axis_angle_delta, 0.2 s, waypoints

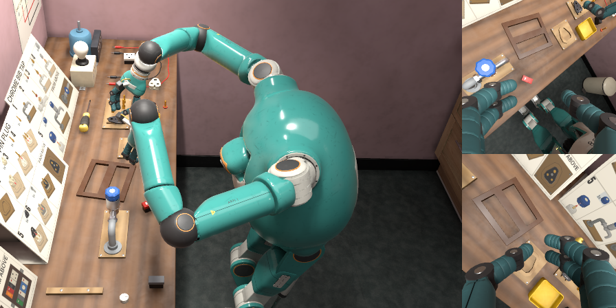R 514 -242 238, 42 5 -90, 70 -65 29, 14, tips 0 -16 145, 12 15 147, -12 15 147. L 433 34 313, 7 -46 -88, -61 -72 33, 56, tips 0 37 146, 12 -36 146, -12 -36 146. Base. Camera 362 1263 1381, -11 -74 -66, -99 8 8

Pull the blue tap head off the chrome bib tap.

right position: 0.0 0.0 0.1; rotation: 0.50 -0.82 0.27 0.1; gripper: 1.4; thumb: 0.0 0.0 0.0; index: 0.0 0.1 0.0; middle: 0.0 0.1 0.0
left position: 1.3 0.6 -0.9; rotation: 0.74 -0.15 0.66 8.4; gripper: 5.6; thumb: 0.0 0.0 0.0; index: 0.0 0.0 0.0; middle: 0.0 0.0 0.0
base: 0.0 0.0 0.0
